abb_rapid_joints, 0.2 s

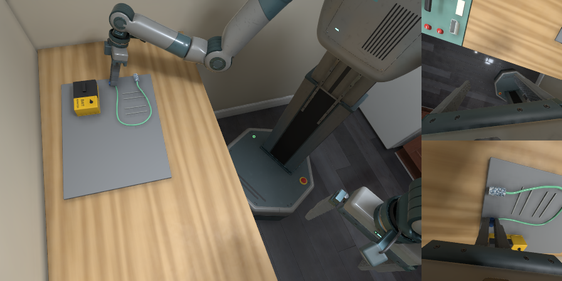R joints 20 13 46 89 9 -98 162, 534 -611 889, 34 -2 -94, 44 89 14, 14. L joints 77 51 -71 120 87 -101 67, 520 259 1168, 0 0 -100, 0 -100 0, 128. Torso joints 901. Base. Camera 820 86 1739, -40 -27 -88, -71 70 11
T_ROB_R: MoveAbsJ [19.9,13.3,46.5,89.1,8.7,-97.7,161.6], vmax, fine, tool0;
T_ROB_R: g_MoveTo 13.6;
T_ROB_L: MoveAbsJ [77.5,50.8,-71.4,119.8,87.5,-101.4,67.5], vmax, fine, tool0;
T_ROB_L: g_MoveTo 128.0;
Set_torso [900.6];
Set_base [0.0,0.0,0.0];

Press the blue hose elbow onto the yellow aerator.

T_ROB_R: MoveAbsJ [20.8,13.0,46.9,90.3,7.6,-99.5,161.2], vmax, fine, tool0;
T_ROB_R: g_MoveTo 0.0;
Set_base [0.0,0.1,0.0];
